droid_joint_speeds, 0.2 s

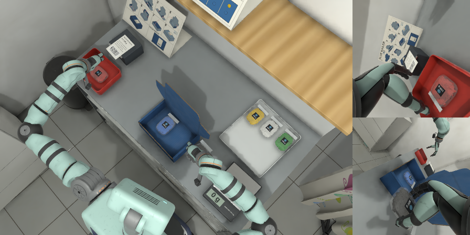R joints 86 39 -54 116 95 -84 26, 448 48 114, 23 -3 -97, 7 100 -1, 58, tips 13 3 105, 17 75 106, 4 74 106. L joints -30 88 47 94 93 -63 9, 436 652 122, 3 38 -93, -100 1 -2, 76, tips 13 5 104, 18 -83 105, 3 -84 105. Torso joints 160. Base. Camera 195 -138 1511, 21 24 -95, 69 -73 -3

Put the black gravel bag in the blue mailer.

[0.26, -0.73, -0.15, -0.64, -0.21, -0.02, 0.12, 0.46, 0.000, 0.000, 0.000, 0.000, 0.000, 0.000, 0.000, 0.000, 0.000, 0.00, 0.00, 0.00, 0.01, 0.00, 0.00, 0.01, 0.05, 0.000, 0.000, 0.000, 0.000, 0.000, 0.000, 0.000, 0.000, 0.000, 0.000, 0.000, 0.000, 0.00]
